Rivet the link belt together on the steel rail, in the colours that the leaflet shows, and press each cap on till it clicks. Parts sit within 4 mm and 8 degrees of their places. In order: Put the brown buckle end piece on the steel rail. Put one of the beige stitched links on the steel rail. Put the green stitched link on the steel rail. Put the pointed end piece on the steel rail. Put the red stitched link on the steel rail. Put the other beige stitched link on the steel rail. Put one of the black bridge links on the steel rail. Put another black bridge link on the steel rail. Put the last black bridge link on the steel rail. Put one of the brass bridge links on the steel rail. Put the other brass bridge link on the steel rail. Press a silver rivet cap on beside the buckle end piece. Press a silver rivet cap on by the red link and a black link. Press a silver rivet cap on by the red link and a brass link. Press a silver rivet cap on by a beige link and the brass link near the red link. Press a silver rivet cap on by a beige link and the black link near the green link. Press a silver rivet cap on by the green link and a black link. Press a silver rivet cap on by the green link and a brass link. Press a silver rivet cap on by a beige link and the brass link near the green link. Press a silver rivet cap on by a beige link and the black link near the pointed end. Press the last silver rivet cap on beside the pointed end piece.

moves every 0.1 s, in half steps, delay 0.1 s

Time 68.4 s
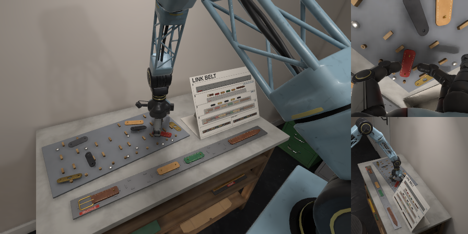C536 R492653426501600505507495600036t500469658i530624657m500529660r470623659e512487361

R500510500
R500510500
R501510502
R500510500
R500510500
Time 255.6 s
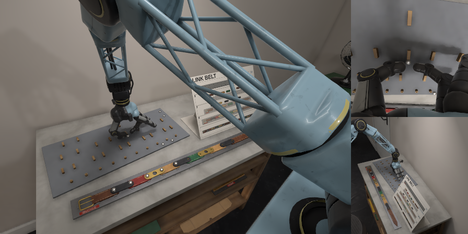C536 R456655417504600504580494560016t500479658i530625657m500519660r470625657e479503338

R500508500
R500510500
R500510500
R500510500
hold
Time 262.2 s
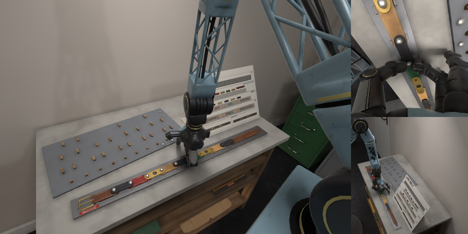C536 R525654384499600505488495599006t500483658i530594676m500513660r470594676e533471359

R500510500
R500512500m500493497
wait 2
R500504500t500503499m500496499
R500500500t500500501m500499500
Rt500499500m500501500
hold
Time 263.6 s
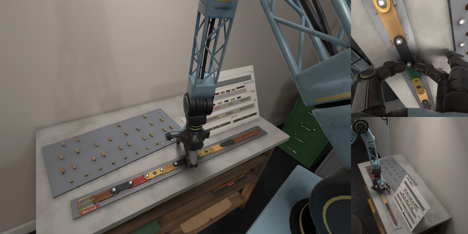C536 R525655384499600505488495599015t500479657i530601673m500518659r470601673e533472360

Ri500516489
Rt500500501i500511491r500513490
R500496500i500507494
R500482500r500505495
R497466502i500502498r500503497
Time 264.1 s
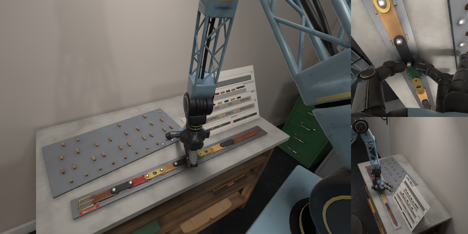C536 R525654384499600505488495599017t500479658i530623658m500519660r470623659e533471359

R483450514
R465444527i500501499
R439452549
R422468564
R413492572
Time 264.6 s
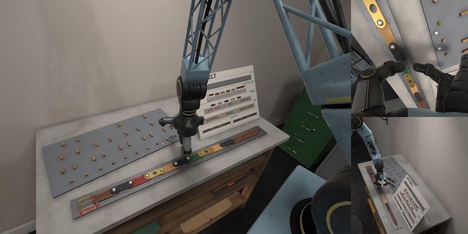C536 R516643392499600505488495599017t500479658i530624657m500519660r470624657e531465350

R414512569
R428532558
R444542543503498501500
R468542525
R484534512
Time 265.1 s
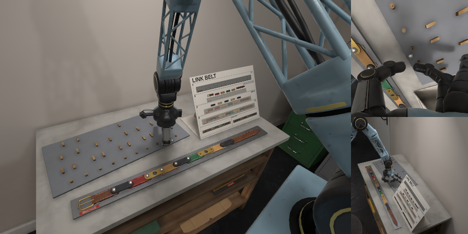C536 R498649407500600505487495599016t500479658i530624657m500519660r470624657e516476354

R496520505
hold
hold
R501500497
hold
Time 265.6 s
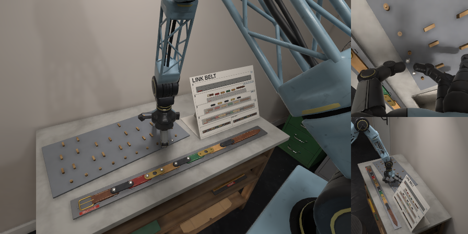C536 R497652407499600505487495599016t500479658i530624657m500519660r470624657e516478356

hold
R502502499
R502506499
R500508500
R500508500
R500508500
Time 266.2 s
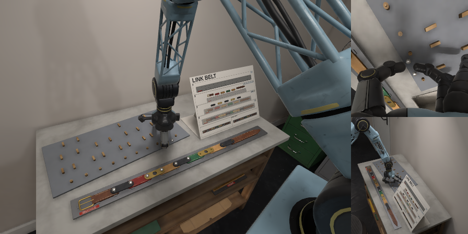C536 R497653407499600505487495599016t500479658i530624657m500519660r470624657e515479356

R502510499
R500510500
R500510500
R500508500
R502510499
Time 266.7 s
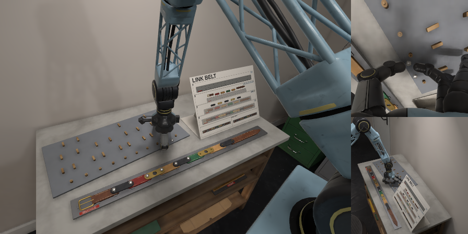C536 R497656407499600505487495599016t500479658i530624657m500519660r470624657e515481358

R503510501
R501510502
R500506500
hold
R500500500
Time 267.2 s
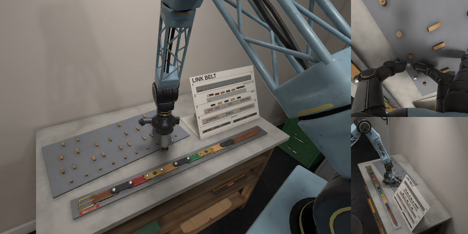C536 R497658407499600505487495599016t500479658i530624657m500519660r470624657e515482359

hold
Rt500499500
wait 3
Rt500502500m500498500
Rt500505500m500495500
hold
Rt500504500m500495500
Rt500503500m500495500
Rt500500501m500498500
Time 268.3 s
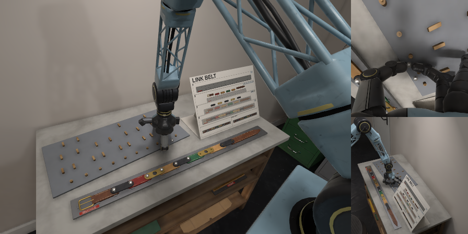C536 R497658407499600505487495599007t500483658i530624657m500514661r470624657e515482359

Rt500500499i500499501m500497498r500499501
Rt500501498i500494505m500496497r500495504
R502498499i500493506r500494505
R502486499t500503498i500492506m500495498r500493506
R500472500i500492506r500493505
R500464500t500504499i500492506r500492506
R500464500i500492505m500494497r500492505
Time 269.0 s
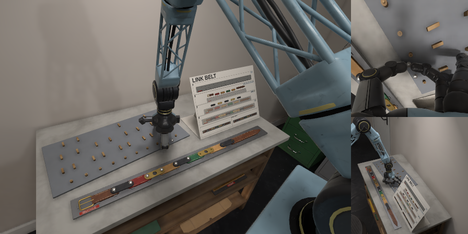C536 R497654407499600505488495599006t500483657i530615665m500512660r470615664e516479357

R498476501t500505498i500492505m500493497r500492505
Ri500492505r500492505
Rt500505497i500492505r500492505
Ri500492505m500492496r500492504
R502496499i500493504r500492504
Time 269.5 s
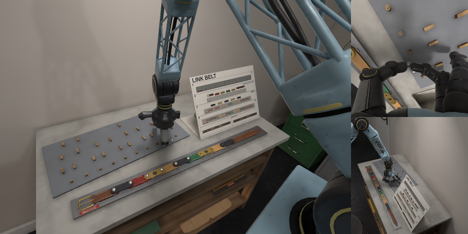C536 R497650407499600505487495599006t500483658i530604672m500513660r470605671e516477355

R510484496500496500500i500495502r500492504
R523470492500492500500
R549462483500482500500i500498501
R571464474500474500500i500498501
R596476467500466500500
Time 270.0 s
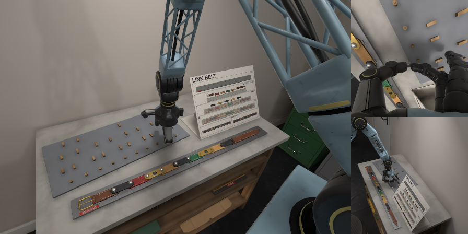C536 R504644405499600506478494597006t500483658i530597676m500513660r470595676e525469353

R608488462498462501500
R613506461497462499500
R608520464497464499500
R591534468497468499500
R569542475498474501500
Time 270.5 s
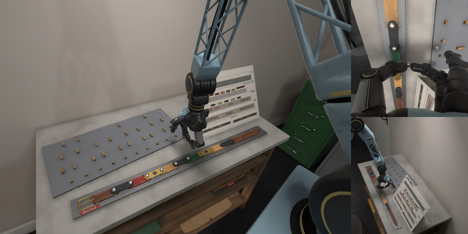C536 R528643396497600505451494587006t500483658i530595676m500513660r470595676e544465357

R542542485500484500500
R522534493
R508520497
hold
hold
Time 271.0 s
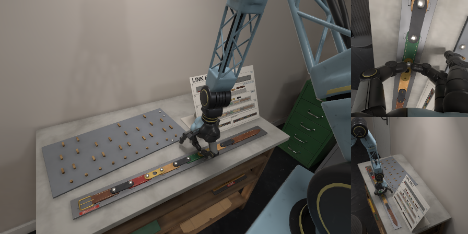C536 R539653392496600504440495580006t500483658i530595676m500513660r470595676e551470366

hold
hold
R500502500503500501500
R500504500
R502506499503500501500
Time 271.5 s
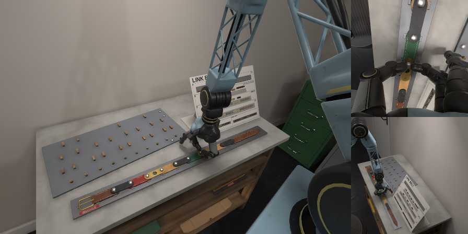C536 R539653392496600505440494580006t500483658i530595676m500513660r470595676e551470366

R500506500
R500506500
R500506500
R500504500
hold
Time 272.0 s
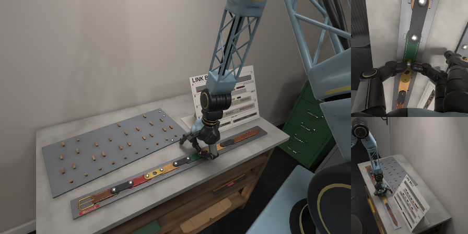C536 R539654392496600506440493580006t500483658i530595676m500513660r470595676e551471367

R500500500
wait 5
R500504500
R500508500
R500510500
R500512500
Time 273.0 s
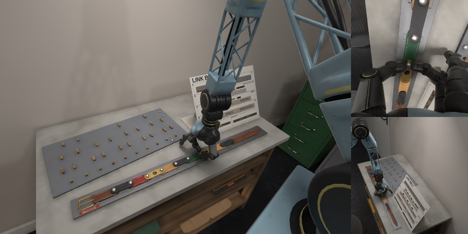C536 R539655392496600506440493580006t500483657i530595676m500513660r470595676e551472367

hold
R500510500
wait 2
R500504500t500503499m500496499
R500500500t500500501m500499500
Rt500499500m500501500
hold
Rt500498500m500502500
Rt500498500m500502500
Rt500496500m500504500
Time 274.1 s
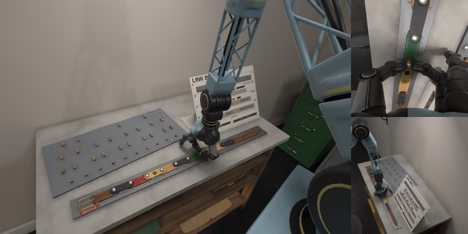C536 R539655392496600506440493580009t500481657i530595676m500514659r470595676e551472367

Rt500497500i500510495m500504500r500510495
Rt500498500i500517491r500519489
Ri500520488m500502501r500520488
Rt500500501i500516489r500519487
Ri500513490r500513490
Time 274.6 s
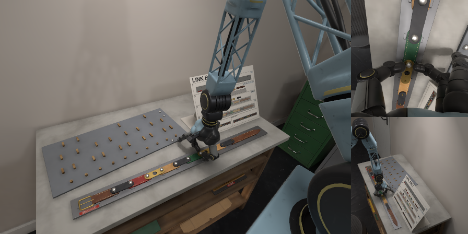C536 R539655392496600506440493580016t500479657i530614666m500518660r470615665e551472367

R500496500i500510492m500501500
R500482500r500505496
R495464503
R478448514500504500500
R458444527500508500500i500501499
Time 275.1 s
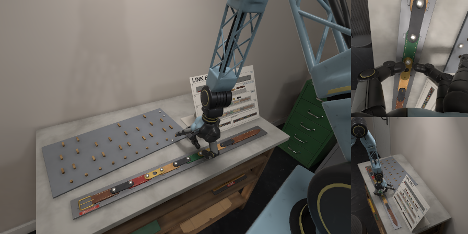C536 R538650393496600506440493580017t500479658i530623658m500519660r470624657e551469364

R433454548497510499500
R415470559497512499500
R405492567499514498500
R405512563499516498500
R420530553500512500500
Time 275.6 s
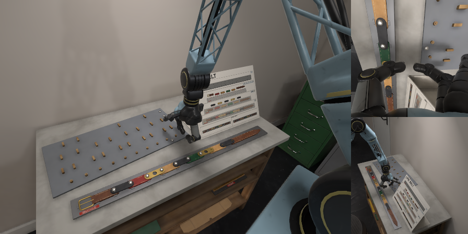C536 R517643408497600505451495587017t500479658i530624657m500519660r470624657e537469359

R441542542500510500500
R467544526
R481536512
R493520504
hold
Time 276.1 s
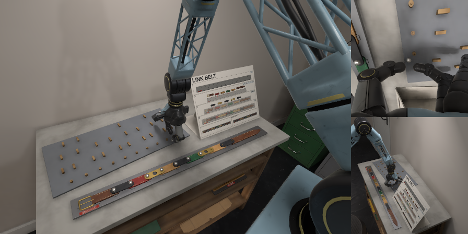C536 R507652414498600504455495589017t500479658i530624657m500519660r470624657e529478364

hold
hold
R502502499
R502506499
R502510499
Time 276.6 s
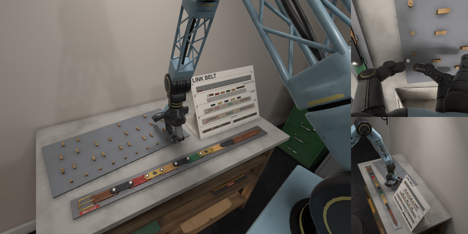C536 R508652414498600505454495589017t500479658i530624657m500519660r470624657e529479364

R502510499
R500510500
R501508502
R501510502
R502510499
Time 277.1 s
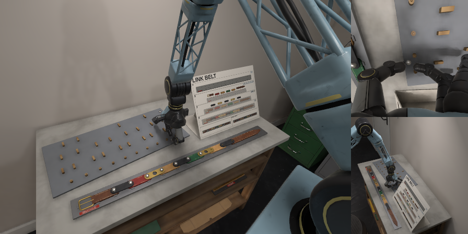C536 R508655414498600505455495589017t500479658i530624657m500519660r470624657e529480366

R500510500
R500508500
R500510500
R502510499
R500508500
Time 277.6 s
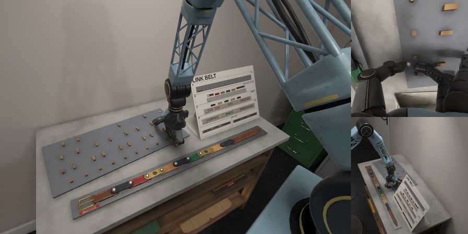C536 R508658414498600505455495589017t500479658i530624657m500519660r470624657e528482367

hold
R500500500
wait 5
Rt500502500m500498500
Rt500505500m500495500
hold
Rt500504500m500495500
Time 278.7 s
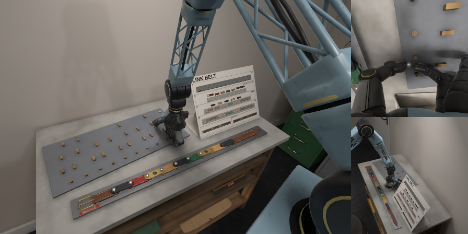C536 R508658414498600505455495589012t500481658i530624657m500516660r470624657e528482367

Rt500503500m500495500
Rt500499500m500499500
Rt500500499i500498502m500497498r500498502
Rt500501498i500493506m500496497r500494505
R500498500t500503498m500495497r500493506
R500486500t500503499i500492506m500496499r500492506
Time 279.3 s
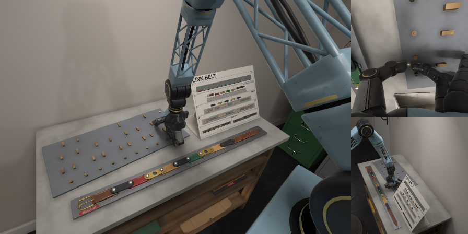C536 R508658414498600505455495589007t500483657i530623659m500513659r470623659e528482367

R500472500i500493505m500496499r500492506
R500462500t500503499i500492506m500495498r500492506
R500464500t500504498i500492505m500494497r500492505
R500478500t500505498i500492505m500493497r500492505
Ri500492505r500492505
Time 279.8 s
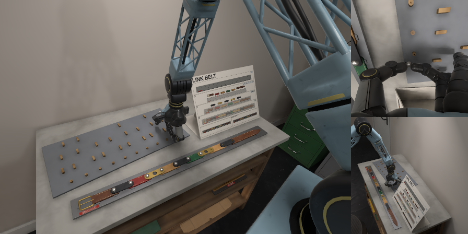C536 R508651414498600505454494589006t500483658i530609669m500513660r470609669e530477363

Ri500492505r500492505
Ri500492505m500492496r500492505
R502494499t500505497i500494503r500494503
R511480495500494500500
R526466493500484500500
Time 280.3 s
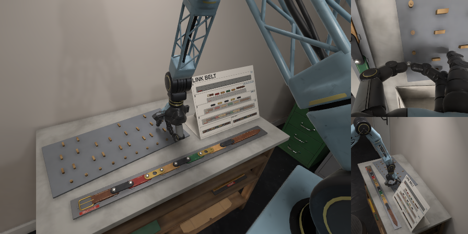C536 R508650414498600505454495589006t500483658i530599675m500513660r470598675e531476363

R551460484500468500500i500497501r500497501
R575466476500456500500
R595476470498448501500
R605488468498442501500
R610502468500440500500
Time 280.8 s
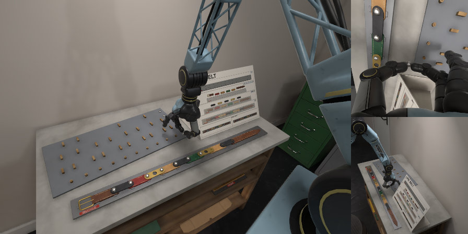C536 R525641408496600504427494568006t500483658i530595676m500513660r470595676e552466362

R608516464499440498500
R596530467499446498500
R579540475497456499500
R552544485499472498500
R528540492499486498500
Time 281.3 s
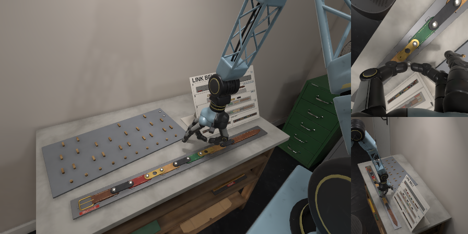C536 R548647401495600502405495529006t500483658i530595676m500513660r470595676e569468366

R508524495500494500500
hold
hold
hold
hold
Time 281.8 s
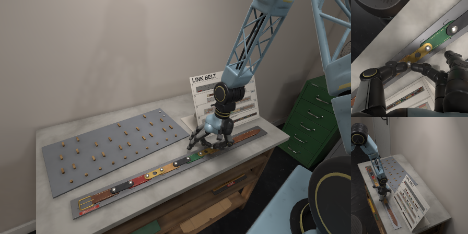C536 R551652400495600501403495523006t500483658i530595676m500513660r470595676e571472370

R501502502501500502500
R501504502503500505500
R502506499
R502506499
R497508499
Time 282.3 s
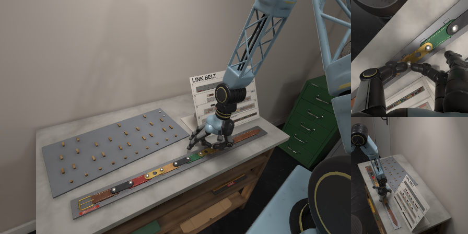C536 R552653400493600503403493523006t500483658i530595676m500513660r470595676e573472370

R498508501
hold
R500500500
hold
hold
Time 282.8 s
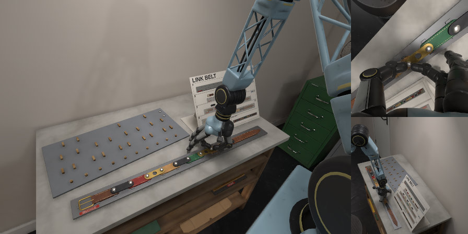C536 R552654400493600503403492523006t500483658i530595676m500513660r470595676e572473371

R500504500
R500508500
R500510500
R500512500
hold
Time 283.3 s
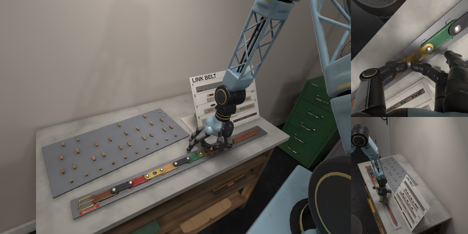C536 R552655400493600503403492523006t500483657i530595676m500513660r470595676e572474372

hold
R500504500t500502499m500496498
R500500500t500500501m500499500
Rt500499500m500501500
hold
Rt500498500m500502500
Rt500498500m500502500
Rt500496500m500504500
Rt500497500i500511494m500504500r500511494
Ri500519489r500519489
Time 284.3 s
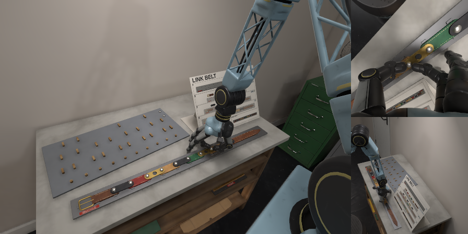C536 R552655400493600503403492523011t500481657i530595676m500515659r470595676e572474372

Rt500499501i500520488m500502501r500520488
Ri500518488r500518488
Ri500512491r500511492
R500496500i500508494r500508494
R497480502
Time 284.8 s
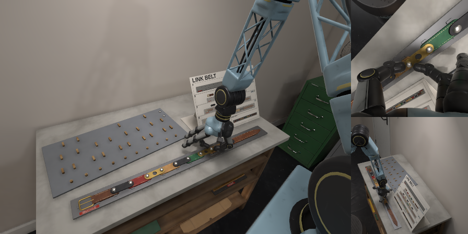C536 R552655400493600503403492523016t500479658i530620661m500519660r470619661e572474372

R487462506i500502498r500503498
R457454518
R425456531i500501499
R397466542i500504496r500502498
R382472549
